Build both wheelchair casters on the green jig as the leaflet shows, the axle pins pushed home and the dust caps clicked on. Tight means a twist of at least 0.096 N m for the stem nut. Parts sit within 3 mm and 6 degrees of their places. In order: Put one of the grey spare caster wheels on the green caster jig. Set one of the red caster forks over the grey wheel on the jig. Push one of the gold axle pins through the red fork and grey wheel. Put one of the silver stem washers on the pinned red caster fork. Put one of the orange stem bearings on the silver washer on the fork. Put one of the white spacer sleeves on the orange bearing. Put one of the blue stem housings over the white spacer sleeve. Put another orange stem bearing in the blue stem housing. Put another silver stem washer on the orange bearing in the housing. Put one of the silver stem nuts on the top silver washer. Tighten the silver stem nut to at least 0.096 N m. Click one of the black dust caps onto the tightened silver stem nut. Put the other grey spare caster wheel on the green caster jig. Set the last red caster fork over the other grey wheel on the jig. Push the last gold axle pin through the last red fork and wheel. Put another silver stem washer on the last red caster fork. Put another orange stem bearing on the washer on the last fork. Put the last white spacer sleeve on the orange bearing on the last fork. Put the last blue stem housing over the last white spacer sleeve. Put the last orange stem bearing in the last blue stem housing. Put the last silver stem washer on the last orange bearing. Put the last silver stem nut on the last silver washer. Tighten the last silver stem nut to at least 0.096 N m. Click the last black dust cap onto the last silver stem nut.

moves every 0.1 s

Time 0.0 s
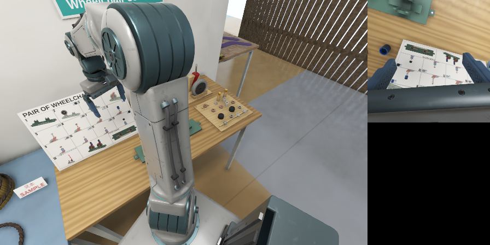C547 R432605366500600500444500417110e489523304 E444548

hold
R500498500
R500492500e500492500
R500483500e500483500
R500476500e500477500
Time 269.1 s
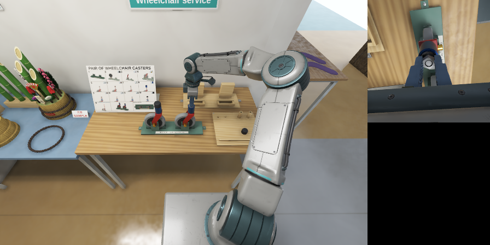C551 R513650402500600499485499401018e566562339 E500551

R500500500500559499500e484484494
R500500500500560499500
R500500500500560499500
R500500501500560499500e483488495
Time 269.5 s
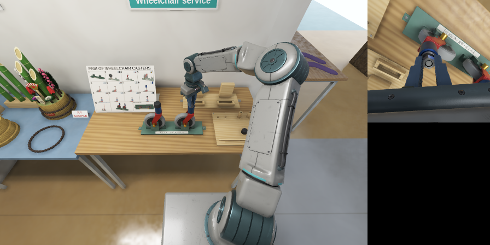C551 R512650402500600499417500445018e559555337 E500551

R500500501500559499500
R501501500500560499500
R501501500501560499500
R501501500501560499500e482490494
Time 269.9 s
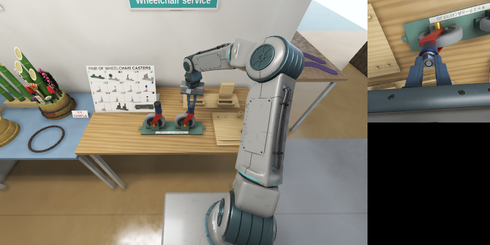C551 R513650402500600499403500525018e552551335 E500551

R501501500500559499500
R501500501500559500500
R501500500500560500500
R502501500500560499500e483494496
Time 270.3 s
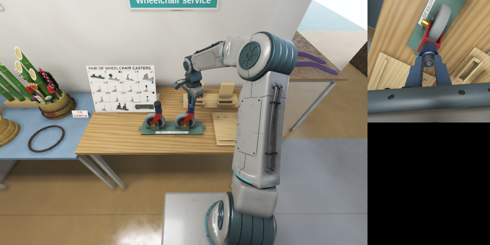C551 R513650402500600499453501588018e545547333 E500551

R502501500500560499500
R502501500500560499500
R502501500500560499500
R502500500500560499500e484496496
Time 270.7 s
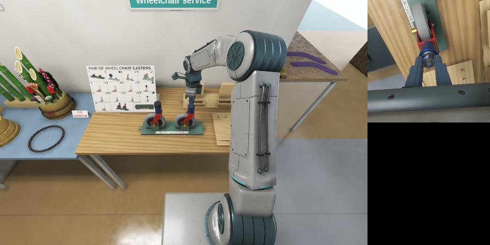C551 R513650402500600499534501594018e538546331 E500551

R502500500500554499500
R502500500500544499500
R502500500500529499500
R502500500500514499500
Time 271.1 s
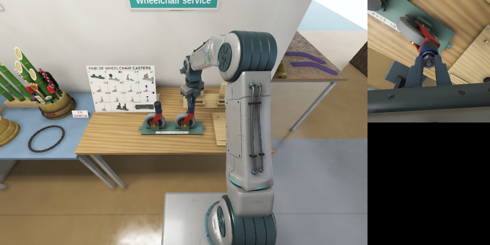C551 R513650402500600499582501557018e533545330 E500551

hold
hold
R502500500500499499511
hold
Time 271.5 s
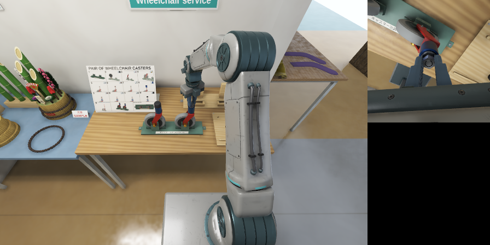C551 R513650402500600499584501554023e532545330 E500551

hold
R498500499
R498500499500497500500
R499500500500487500500
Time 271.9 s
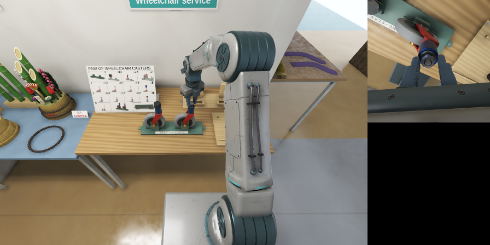C551 R513650402501600499584500555029e532545330 E500551

R501500500500474500500
R500500500500458500500
R500500500500447500500
R500500500500442500500
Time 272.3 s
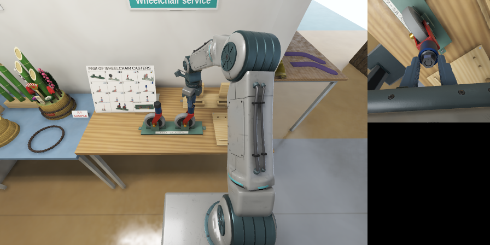C551 R513650402501600499545500589029e536545331 E500551

R500500500500441501500
R500500500500440501500
R501500500500440500500e520506505
R500501500500440500500
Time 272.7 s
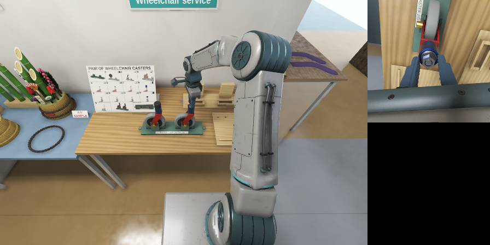C551 R513650402501600500464501593029e542547333 E500551

R500500500500441500500
R500500500500441500500
R501500500500441500500e519509505
R501500500500440500500
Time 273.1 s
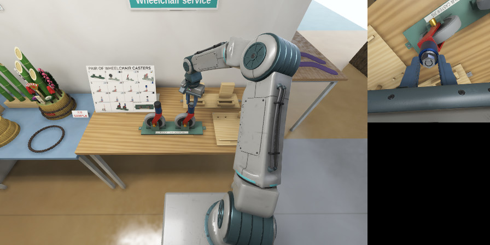C551 R513650402501600500407501537029e550550334 E500551

R501500500500440500500
R500500499500440500500e519511506
R500500499500441500500
R500500500500441500500
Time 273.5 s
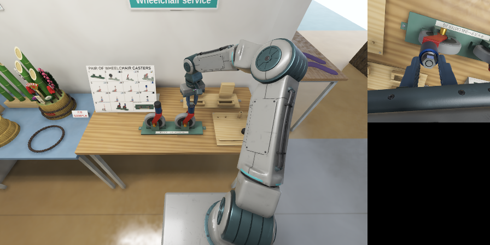C551 R513650402500600500410500456029e558554336 E500551

R500500500500440500500e517514507
R499500500500440500500
R500500500500441500500
R500500500500441500500e515516506
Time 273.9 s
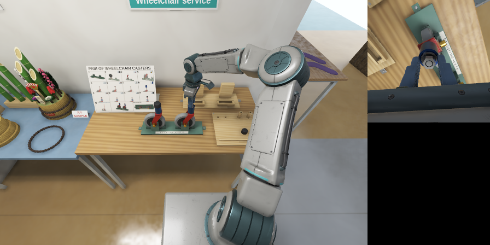C551 R513650402500600500472500404029e564559339 E500551

R499500500500440500500
R500500500500440500500
R500500500500440500500e513517506
R500500499500440500500
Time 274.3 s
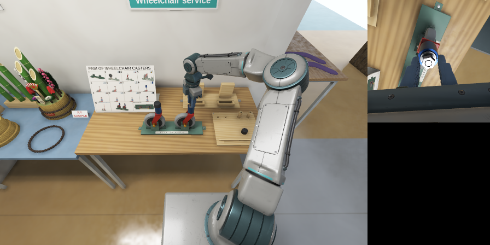C551 R512650402500600499552499415029e570566341 E500551

R500501500500441500500
R500500500500441500500e510517505
R500500500500440500500
R501500501500440500500
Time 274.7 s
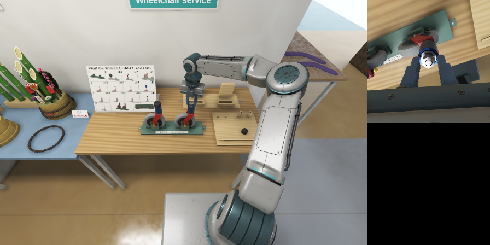C551 R513650402501600499598499481029e574573343 E500551

R500500500500442500500e508516505
R499500500500451500500
R500501500500462500471
R500500500500479500500
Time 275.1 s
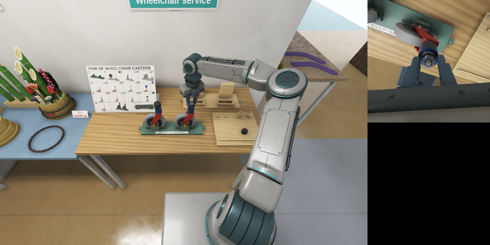C551 R512651402501600499588500548018e576578345 E500551

R501500500500492500500
hold
R501500500500502500500
R501500500500513500500
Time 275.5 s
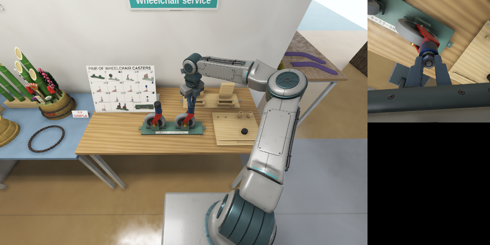C551 R512651402501600499584500554018e576578345 E500551

R501500500500527500500e499495498
R501500500500542500500
R501500500500553500500
R501500500500559500500e493485495
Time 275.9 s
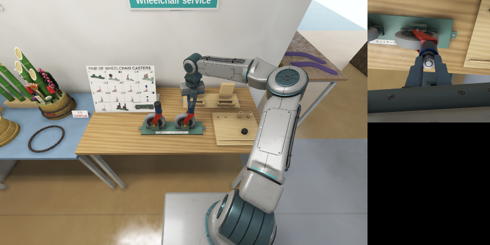C551 R512651402500600499600500505018e575575344 E500551

R501500500500560500500
R501500500500560499500
R501500500500560499500e490483495
R501500500500560499500
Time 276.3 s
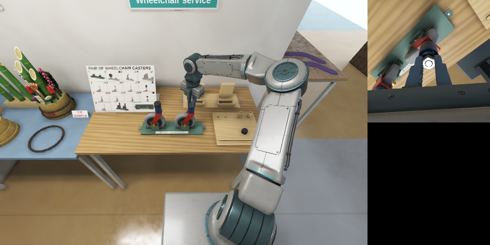C551 R513650402500600499571499430018e571568342 E500551

R501500500500560499500
R501500500500560499500e486483494
R501500500500560499500
R501500500500560499500e486485494
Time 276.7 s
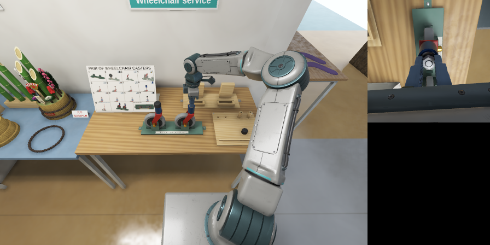C551 R513651402500600499496499400018e566562340 E500551

R500500500500560499500
R500500500500560499500
R500500500500560499500e483486494
R500500500500560499500
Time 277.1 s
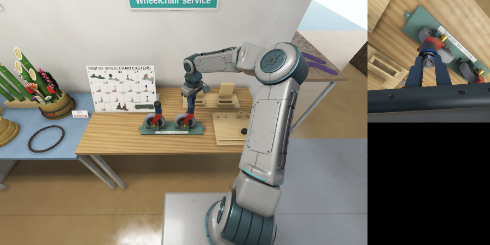C551 R512651402500600499423500436018e560556338 E500551

R501500500500559499500
R501500500500559499500
R501500500500560499500e482489495
R501500500500560499500
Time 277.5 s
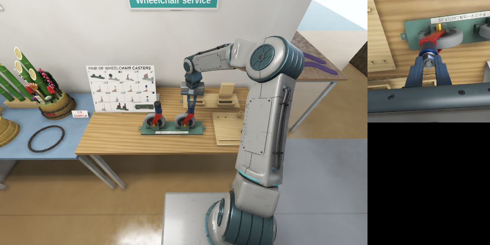C551 R513651402500600499401500514018e552551335 E500551

R501500500500560499500
R501500500500560499500e482492495
R501500500500560499500
R501500500500559499500
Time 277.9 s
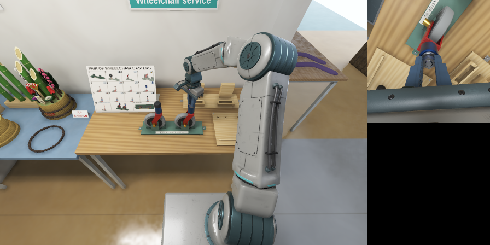C551 R512651402500600499444501583018e545548333 E500551

R501500500500559499500
R502500500500560499500e483496496
R502500500500560499500
R502500500500560499500
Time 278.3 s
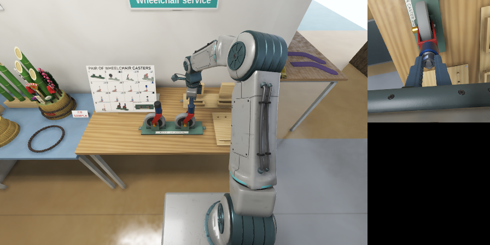C551 R513651402500600499523501597018e538546332 E500551

R502500500500558499500
R502500500500549499500
R502500500500538499500
R502500500500521499500
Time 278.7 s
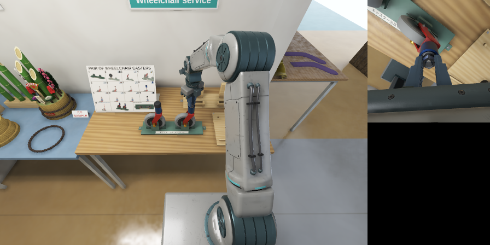C551 R513651402500600499580501560018e532545330 E500551

R502500500500508499500
hold
hold
R502500500500499499511
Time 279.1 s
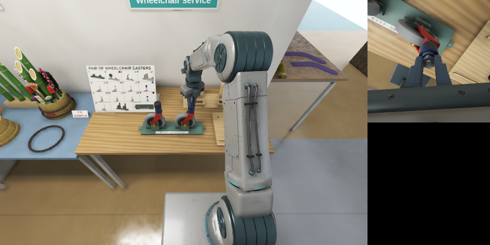C551 R513651402500600499584501554018e531545330 E500551

hold
R500500500500497499500
R498500499500487500500
R498500499500474500500
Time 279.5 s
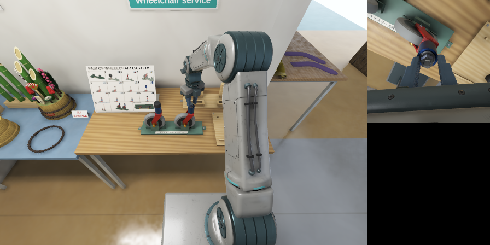C551 R513651402501600499581500559029e531545330 E500551

R500500500500458500500
R500500500500447500500
R500500500500441500500
R500500500500440500500e520504505
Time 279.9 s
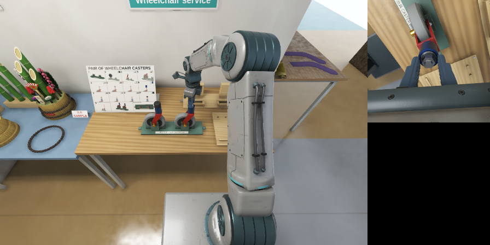C551 R513651402501600499526500597029e536545331 E500551

R500500500500440500500
R500500500500441500500
R500500500500441500500
R500500500500441500500e520507505
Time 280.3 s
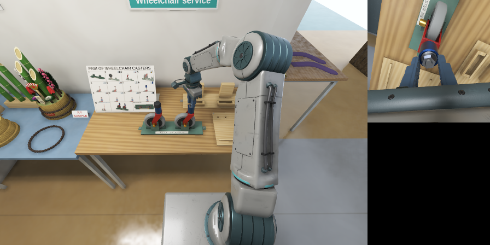C551 R513651402501600500446501584029e543547333 E500551

R501500500499440500500
R501500500499440500500
R500500500500440500500
R500500500500441500500e520510505
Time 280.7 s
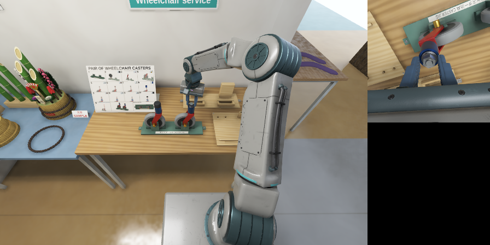C551 R513651402501600500401501517029e551550335 E500551

R500500500500441500500
R501500500500441500500
R500500500500440500500
R500500499499440500500e519514507
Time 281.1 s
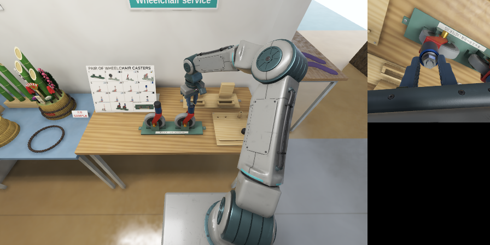C551 R513651402501600500421501439029e558555337 E500551

R500500500500440500500
R500501500500441500500
R499500499500440500500e515516506
R499500500500440500500
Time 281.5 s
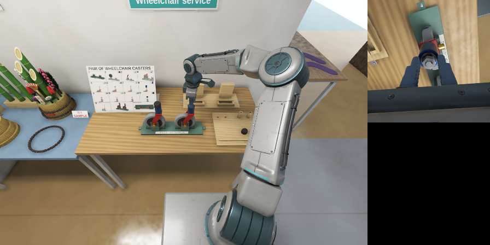C551 R513651402500600500492500400029e565561339 E500551

R500500500500440500500
R500500500500441500500e513517506
R499500500500441500500
R501500501500441500500
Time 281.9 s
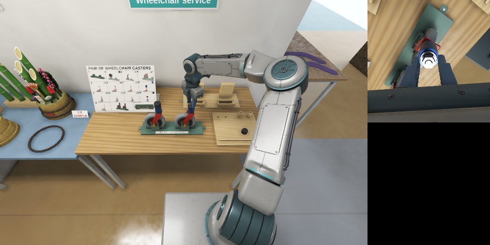C551 R512651402500600499568499427029e570567342 E500551

R500500500500440500500e511517505
R500500499500440500500
R500500500500440500500
R500500500500442500500e508516505
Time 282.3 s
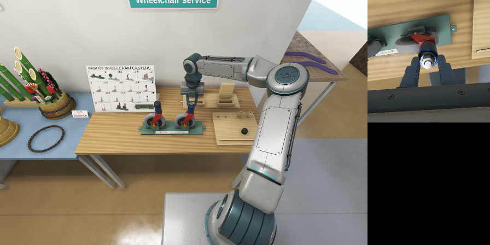C551 R512651402501600499600499502029e574573343 E500551

R499500500500451500500
R500501500500462500471
R500500500500479500500
R501500500500492500500
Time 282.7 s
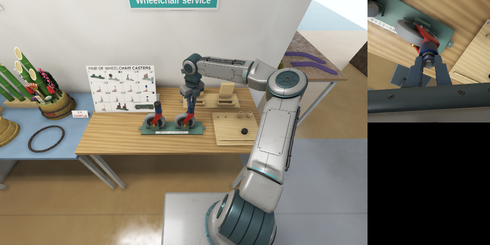C551 R512651402501600500585500553018e576578345 E500551

hold
R501500500500502500500
R501500500500513500500
R501500500500526500500e498496499
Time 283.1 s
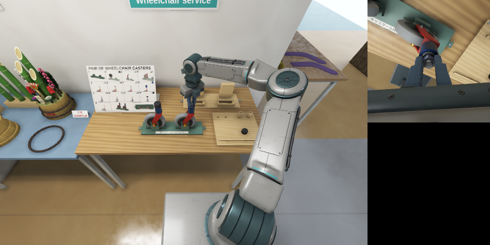C551 R512651402501600499587500549018e576577344 E500551

R501500500500541500500
R501500500500552500500
R501500500500557500500e493485496
R501500500500558500500
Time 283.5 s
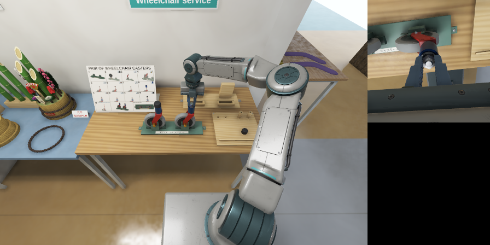C551 R513651402500600499599500486018e574573343 E500551

R501500500500559500500
R501500500500559499500e489484495
R501500500500558499500
R501500500500558499500
